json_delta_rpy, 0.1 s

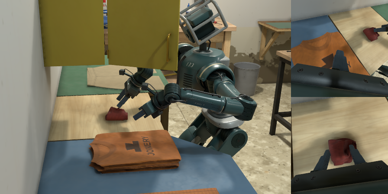R 479 31 915, 57 -24 -79, -19 -97 16, 57. L 481 380 982, 52 -55 -65, -73 -68 0, 0. Base. Camera 850 1780 1622, -26 -90 -36, -96 27 1

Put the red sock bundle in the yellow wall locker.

{"right": {"position": {"x": 2.6, "y": 3.3, "z": -5.0}, "rotation": {"roll": 0.0, "pitch": 0.0, "yaw": 0.5}}}
